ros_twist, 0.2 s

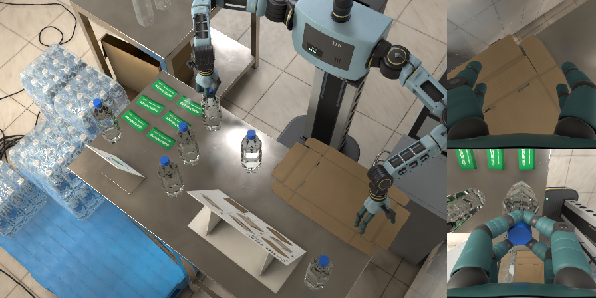R 429 -312 256, -1 0 -100, -100 2 1, 0, tips 21 -3 127, 19 7 129, -19 4 129, -19 -9 130. L 470 453 97, 27 28 -92, 82 -57 7, 110, tips 19 63 131, 19 -63 131, -19 -63 131, -19 63 131. Base. Camera 1236 439 1840, -35 -31 -88, -59 81 -5

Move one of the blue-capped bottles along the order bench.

right_twist: {linear: {x: 0.000, y: 0.002, z: 0.001}, angular: {x: 0.00, y: 0.00, z: 0.00}}
right_gripper: {position: 0.000}
right_thumb: {thumb_x: 0.000, thumb_y: 0.000, thumb_z: 0.000}
right_index: {index_x: 0.000, index_y: 0.000, index_z: 0.000}
right_middle: {middle_x: 0.000, middle_y: 0.000, middle_z: 0.000}
right_ring: {ring_x: 0.000, ring_y: 0.000, ring_z: 0.000}
left_twist: {linear: {x: -0.103, y: 0.167, z: -0.002}, angular: {x: -0.14, y: 0.17, z: 0.86}}
left_gripper: {position: 0.110}
left_thumb: {thumb_x: 0.000, thumb_y: 0.000, thumb_z: 0.000}
left_index: {index_x: 0.000, index_y: 0.000, index_z: 0.000}
left_middle: {middle_x: 0.000, middle_y: 0.000, middle_z: 0.000}
left_ring: {ring_x: 0.000, ring_y: 0.000, ring_z: 0.000}
cmd_vel: {linear: {x: 0.000, y: 0.000}, angular: {z: 0.00}}
